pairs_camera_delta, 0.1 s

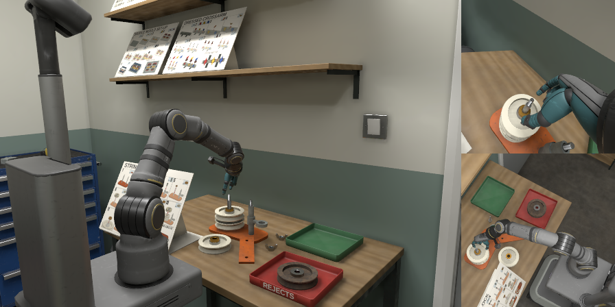R -11 142 1417, -28 90 33, 40 -20 89, 34, tips 13 7 105, 13 71 105, 5 37 62. Base. Camera 574, -2 -98 -18

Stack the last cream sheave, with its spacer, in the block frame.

position x=-23 y=+31 z=-61 rotation rx=-0.2 ry=-0.2 rz=+0.2 grip=+1 thumb thumb_x=+0 thumb_y=+0 thumb_z=+0 index index_x=+0 index_y=+0 index_z=+0 middle middle_x=-1 middle_y=+0 middle_z=+0 | base forward=+0 left=+0 turn_left=+0.0
